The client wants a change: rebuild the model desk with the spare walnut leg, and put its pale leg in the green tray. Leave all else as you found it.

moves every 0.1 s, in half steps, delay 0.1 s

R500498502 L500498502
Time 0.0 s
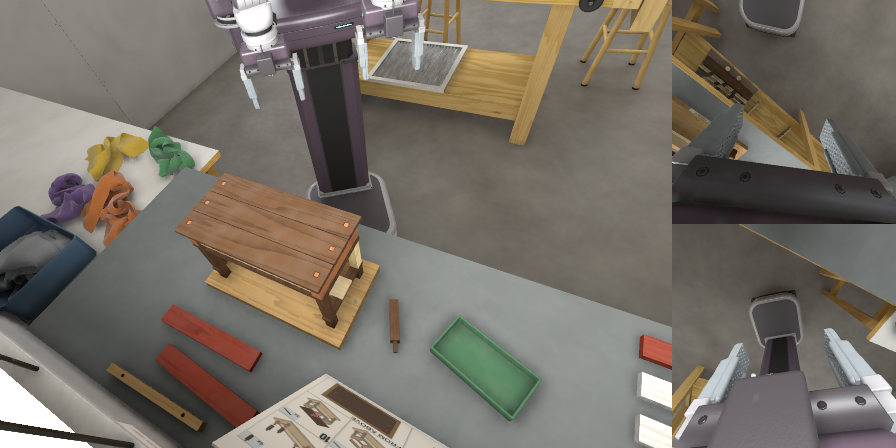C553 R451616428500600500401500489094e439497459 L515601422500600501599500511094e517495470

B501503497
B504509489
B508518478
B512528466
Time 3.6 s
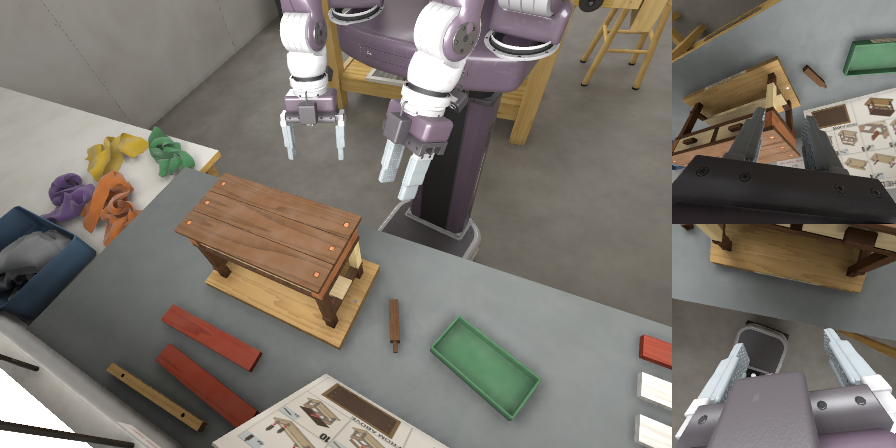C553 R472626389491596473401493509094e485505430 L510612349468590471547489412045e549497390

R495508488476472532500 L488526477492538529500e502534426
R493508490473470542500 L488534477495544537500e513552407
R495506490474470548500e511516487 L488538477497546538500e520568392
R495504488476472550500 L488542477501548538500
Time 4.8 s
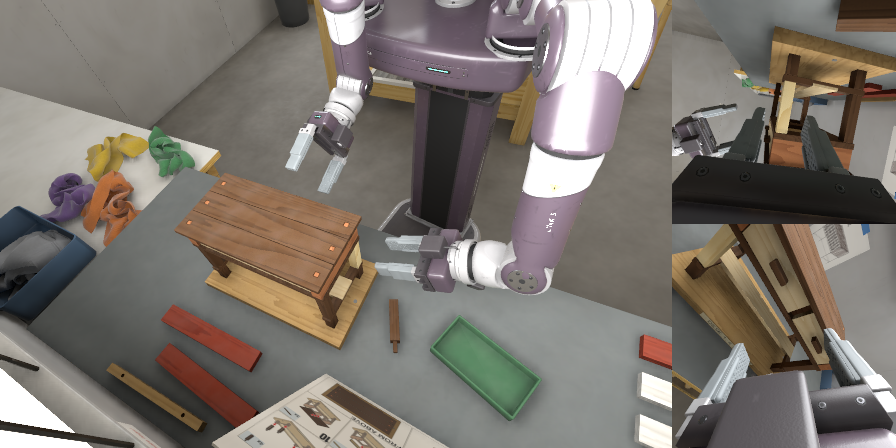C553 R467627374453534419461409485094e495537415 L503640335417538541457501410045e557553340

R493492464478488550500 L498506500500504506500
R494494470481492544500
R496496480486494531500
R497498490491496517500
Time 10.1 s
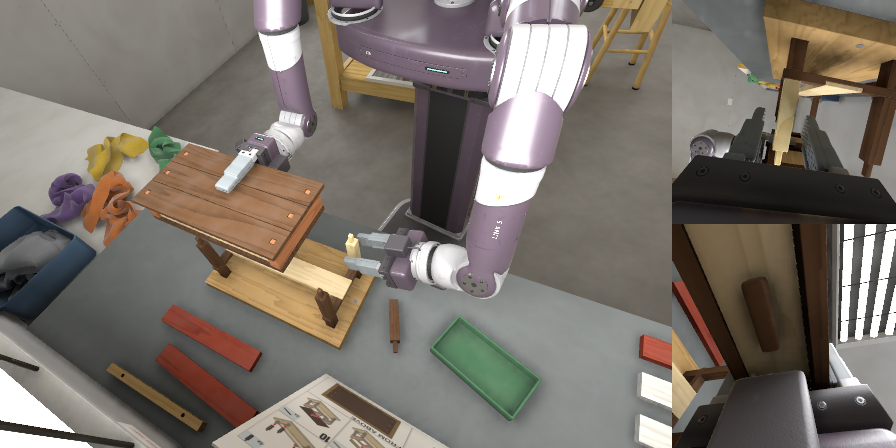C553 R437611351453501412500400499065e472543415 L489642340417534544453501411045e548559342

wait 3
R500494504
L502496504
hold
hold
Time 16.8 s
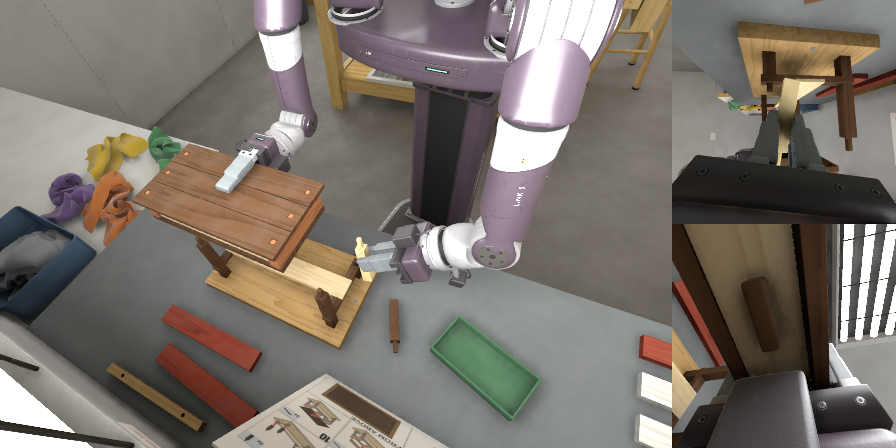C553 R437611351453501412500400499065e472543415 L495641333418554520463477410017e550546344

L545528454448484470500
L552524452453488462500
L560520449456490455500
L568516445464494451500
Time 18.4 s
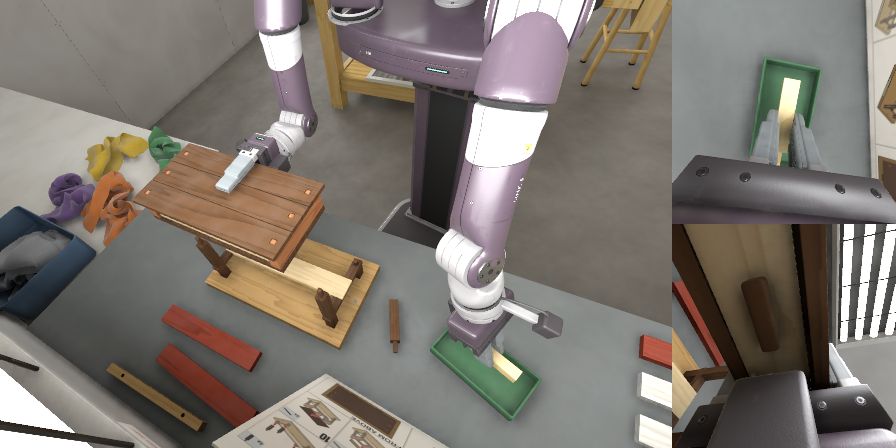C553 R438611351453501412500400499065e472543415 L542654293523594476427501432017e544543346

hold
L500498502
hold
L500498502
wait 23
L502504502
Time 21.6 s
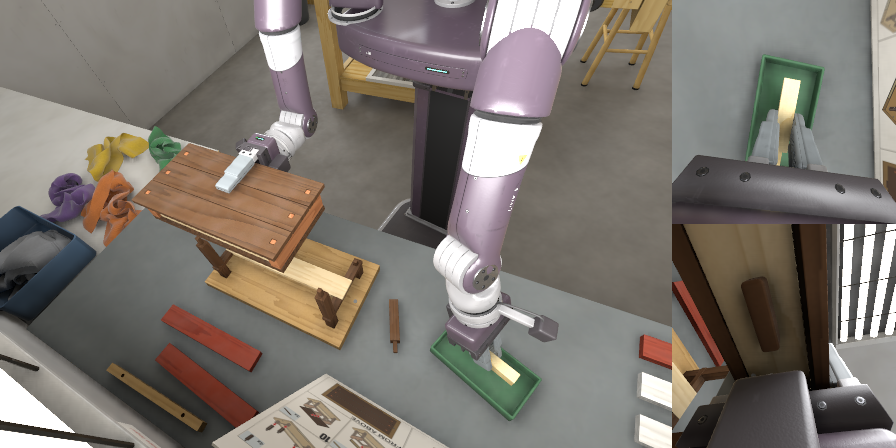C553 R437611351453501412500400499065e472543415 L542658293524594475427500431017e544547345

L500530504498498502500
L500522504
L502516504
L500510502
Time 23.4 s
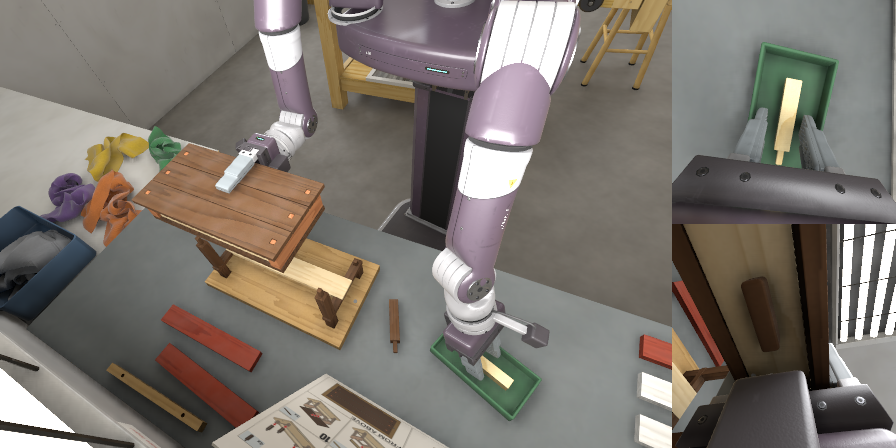C553 R437611351453501412500400499065e472543415 L542666293523594475428499430040e543554344

hold
hold
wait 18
L502484504
L500470504500502500506
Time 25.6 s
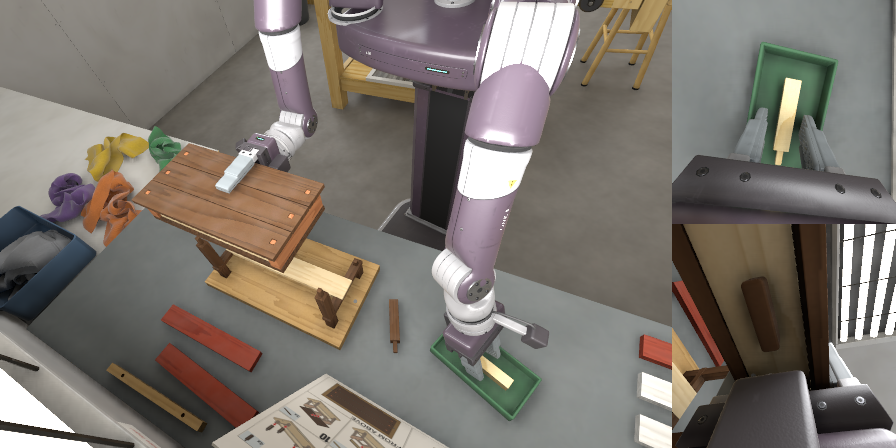C553 R437611351453501412500400499065e472543415 L542666293523594475428499430040e543554344

L488458507502506500500
L473456514508514499500
L444472528518530499500
L415490543526546500500
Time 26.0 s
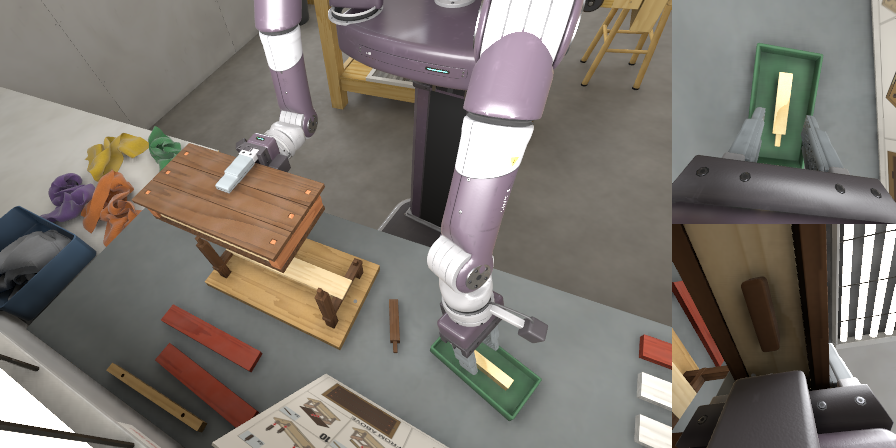C553 R438611351453501412500400499065e472543415 L538658295522595477423502437046e542547345

L404496552528554504500
L406494555527558510500
L414492553525558514500
L421490548521556514500
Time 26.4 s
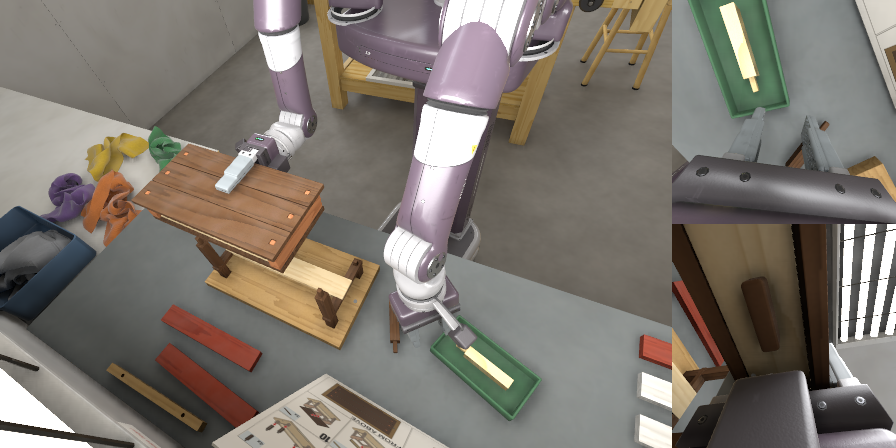C553 R437612351453501412500400499065e472543415 L518657306511599490404508474046e535547349

L439492541517546515500
L458496529513536513500
L477498516509520507500
hold
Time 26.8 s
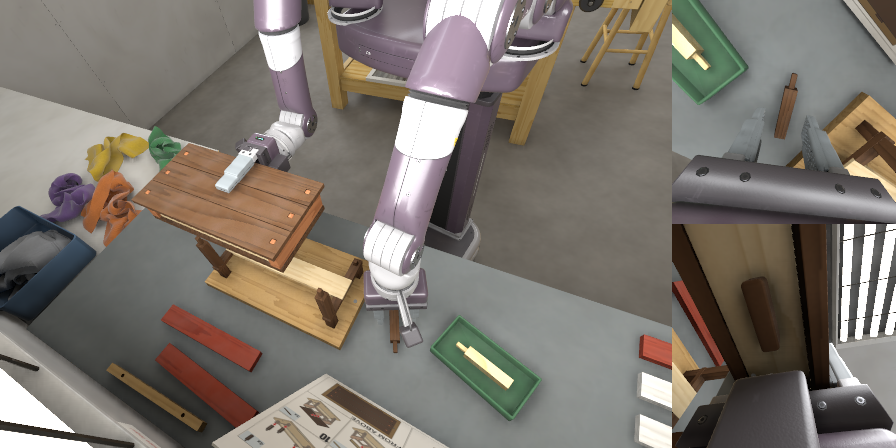C553 R437611351453501412500400499065e472543415 L506656313501600500400501505046e531546352

L502498504500502502500
hold
hold
hold
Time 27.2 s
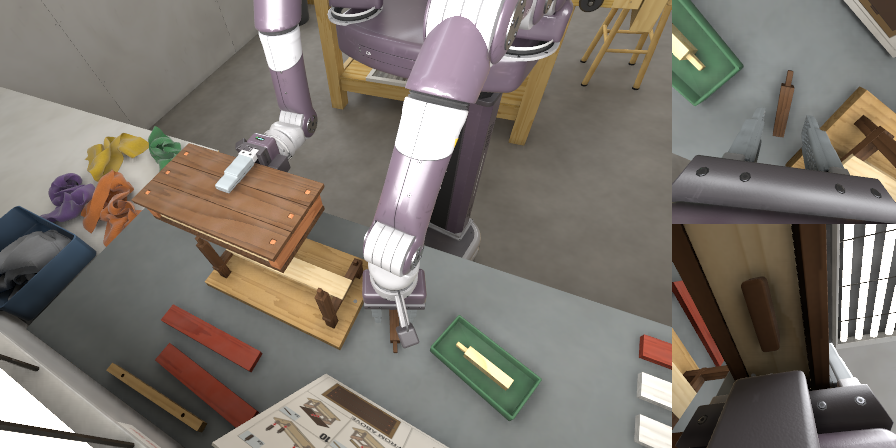C553 R437611351453501412500400499065e472543415 L506656313500600500400500507046e531547352

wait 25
L500504502
L502512502
L502522502
L502530500
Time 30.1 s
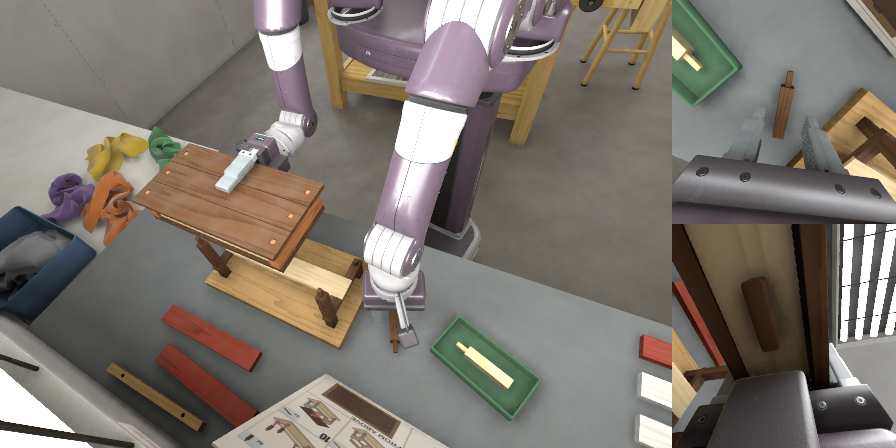C553 R437611351453501412500400499065e472543415 L506658313500600501400500507046e531548351

L502534502
L502532502498500500500
L502526502
L502518502
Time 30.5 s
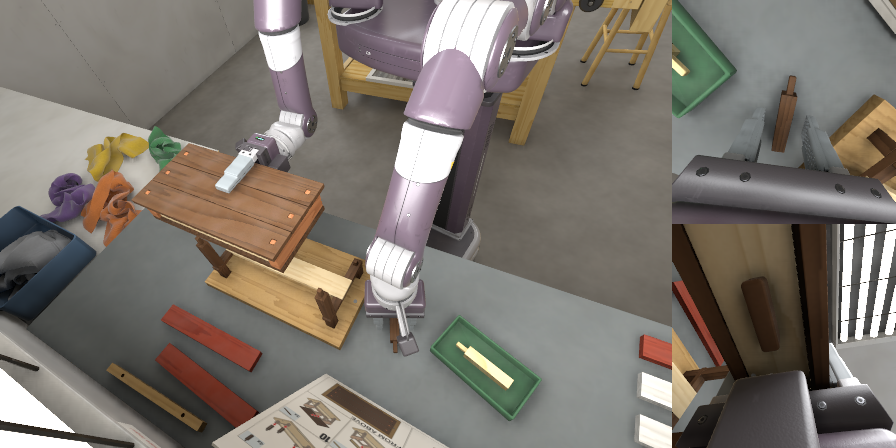C553 R437611351453501412500400499065e472543415 L506665313500600501400500507046e530555350

L502510504
L500506502
hold
hold
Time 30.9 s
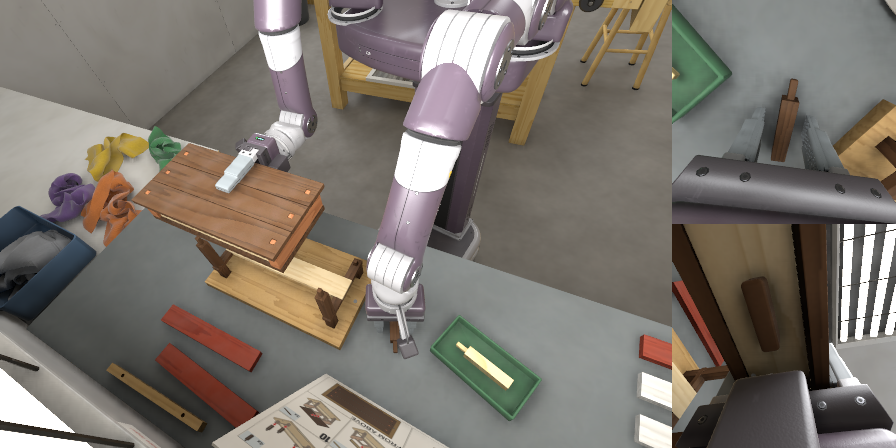C553 R437611351453501412500400499065e472543415 L506669312500600500400500507046e530558350

hold
L502496504500500500460
L502496504500500500460
L502498502500500500475
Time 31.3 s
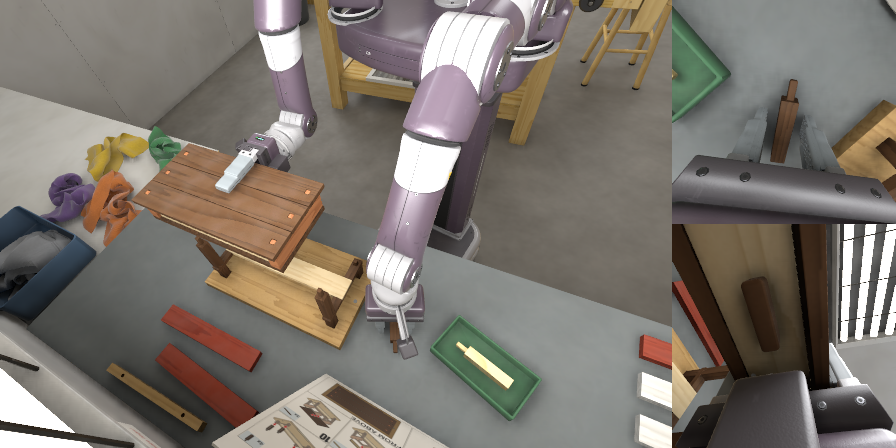C553 R437611351453501412500400499065e472543415 L506669312500600500400500507025e530558350

hold
hold
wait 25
L500486504
L500474504498500500500
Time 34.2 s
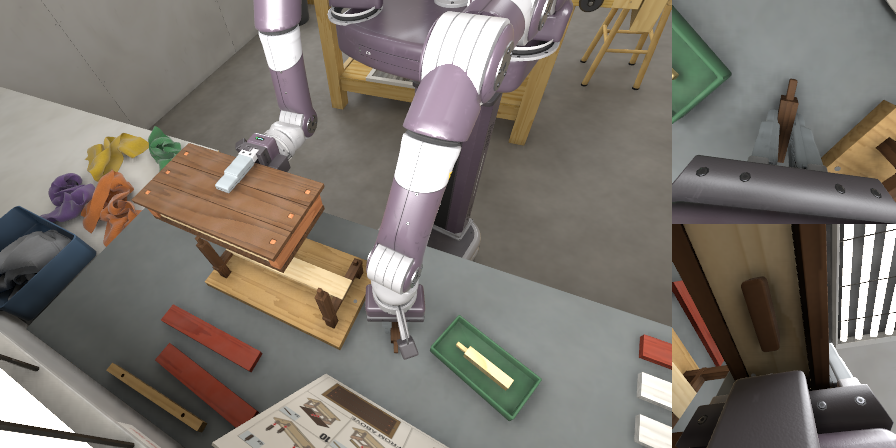C553 R437611351453501412500400499065e472543415 L506669312500600500400500507017e530558350

L496464502490504505500
L492458503483510511500
L484458505469516520500
L478462506458520525500
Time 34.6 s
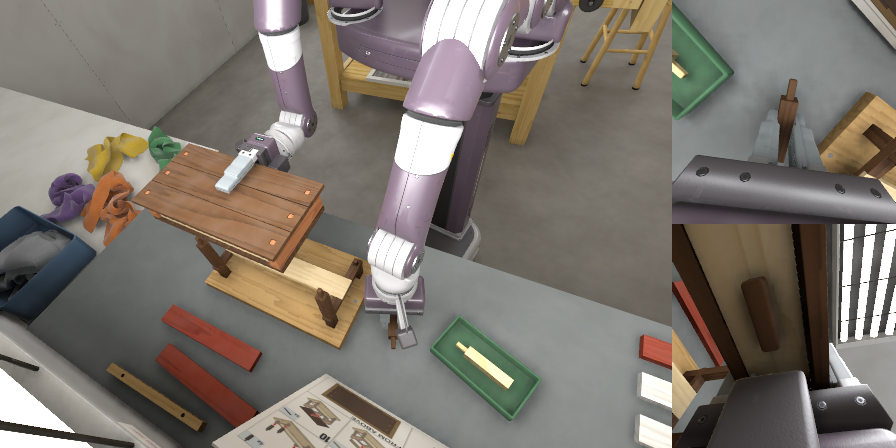C553 R437611351453501412500400499065e472543415 L505662313496600493401497510017e530549352

L477466508454524528500
L475466510454526530500
L475466512460528531500
L477468512466532531500
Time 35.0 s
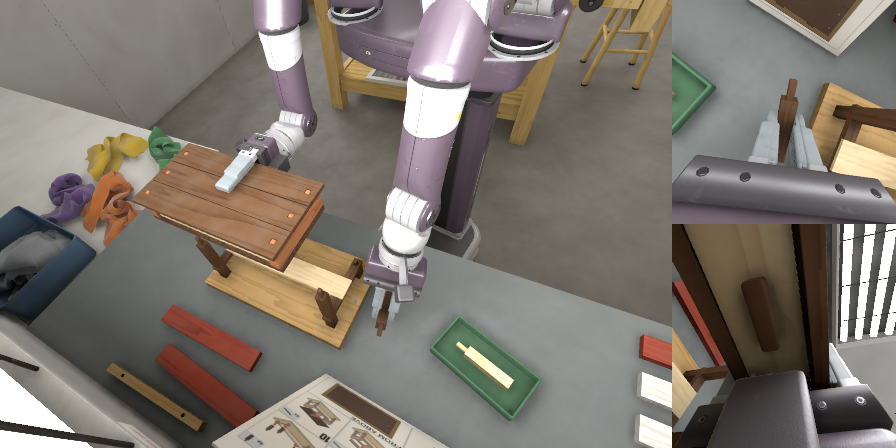C553 R437611351453501412500400499065e472543415 L500655314473590465406484530017e531539356

L479470516472536530500
L479470518476540532500
L481472519481544534500
L484476521485548535500
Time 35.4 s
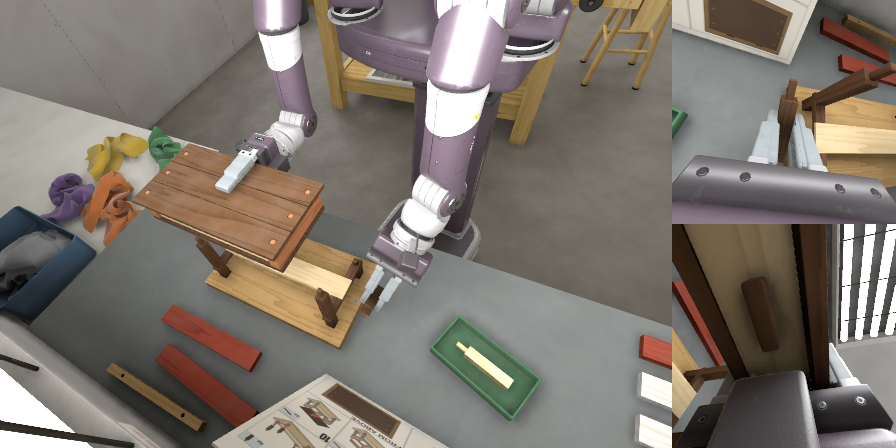C553 R437611351453501412500400499065e472543415 L495648317445572458423474558017e535539353

L486474521487550537500
L488474525487550537500
L490474527487550539500
L492476527485548539500
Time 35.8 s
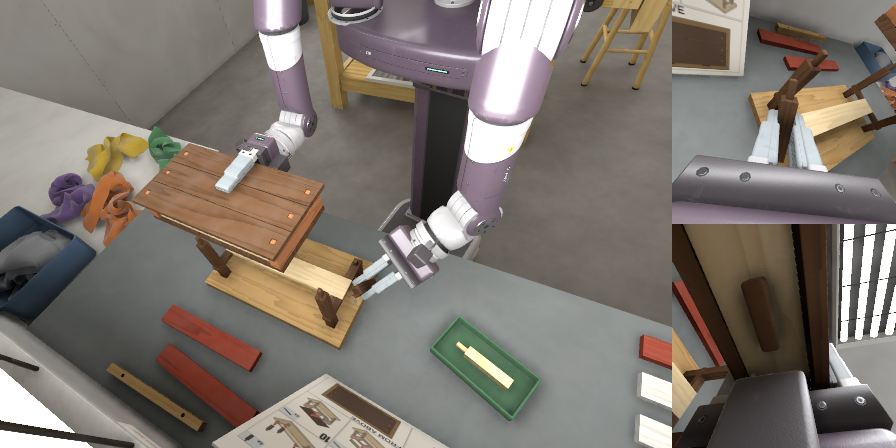C553 R437611351453501412500400499065e472543415 L491643322417550477456465583017e544547346

L494478529483548539500
L495478535481548538500
L495482540479548536500
L497486544476546532500
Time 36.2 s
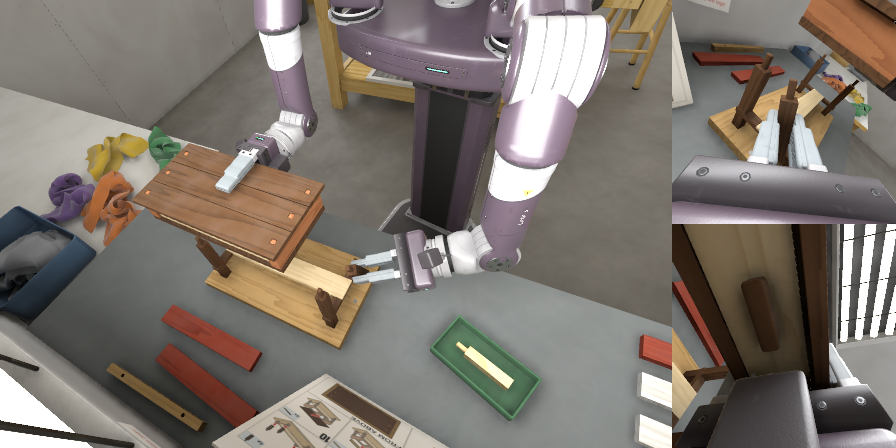C553 R437611351453501412500400499065e472543415 L489638328403522505498469595017e551559341

L500490548474546530500
L500492550476546528500
L499494542480536524500
L500496530485524515500
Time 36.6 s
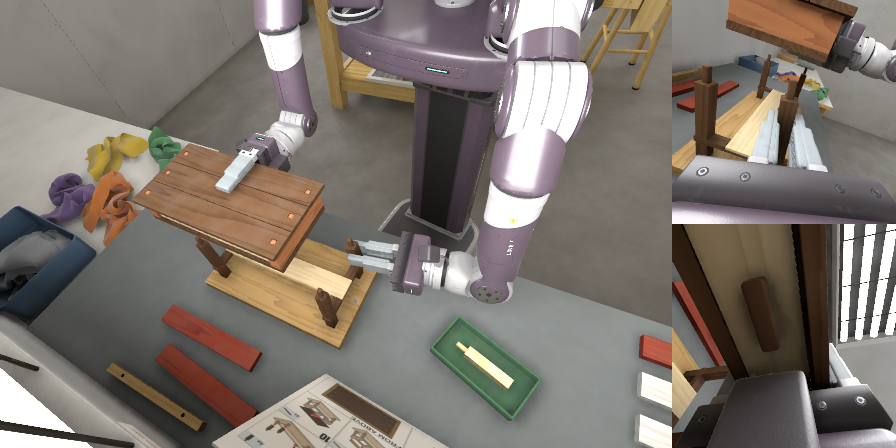C553 R438611351453501412500400499065e472543415 L488636337407504537536490593017e551571341

L501496516493512509500
hold
hold
hold
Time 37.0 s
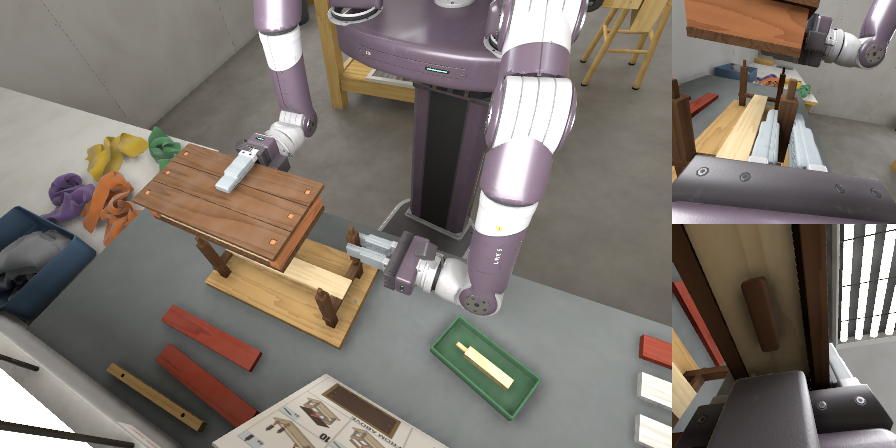C553 R437611351453501412500400499065e472543415 L488636341412499547547499588017e549574342

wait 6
L500498504
L498498504
L494498504
L492500505
L494506506
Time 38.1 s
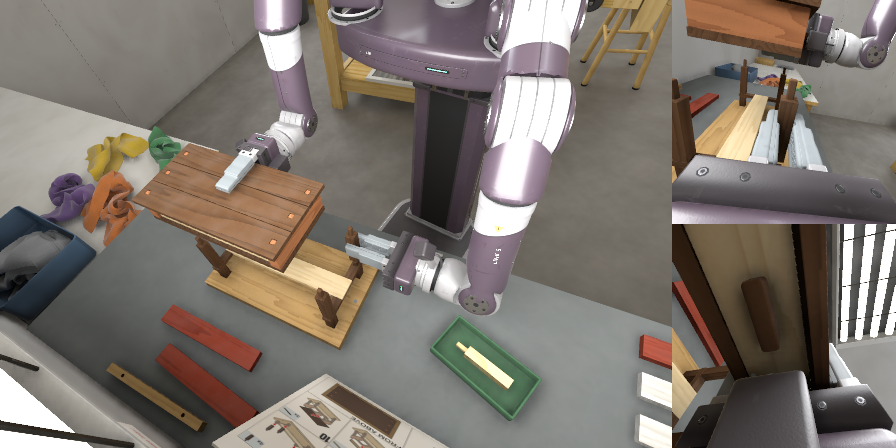C553 R437611351453501412500400499065e472543415 L488636341412500547547499588017e549574342

L496510506
L500514504
L500514502
L502514502
